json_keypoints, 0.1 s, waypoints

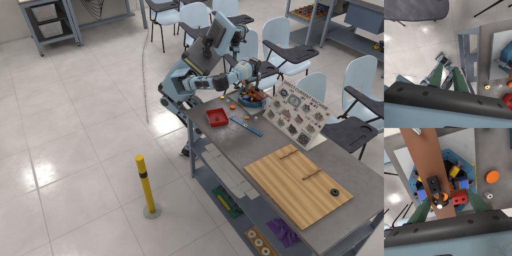R 543 -59 126, 0 -1 -100, -56 -83 0, 85. L 310 218 184, 0 0 -100, 53 -85 1, 25. Base. Camera 956 -1867 1395, -34 66 -67, 91 42 -4
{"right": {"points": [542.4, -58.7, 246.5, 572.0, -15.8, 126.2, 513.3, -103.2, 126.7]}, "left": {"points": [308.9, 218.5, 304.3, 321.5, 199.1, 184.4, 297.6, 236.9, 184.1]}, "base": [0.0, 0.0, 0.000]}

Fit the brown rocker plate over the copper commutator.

{"right": {"points": [542.4, -58.6, 222.6, 569.3, -19.7, 102.4, 515.9, -99.2, 102.8]}, "left": {"points": [308.9, 217.9, 304.3, 321.1, 198.6, 184.4, 296.9, 236.2, 184.2]}, "base": [0.1, 0.0, -0.001]}
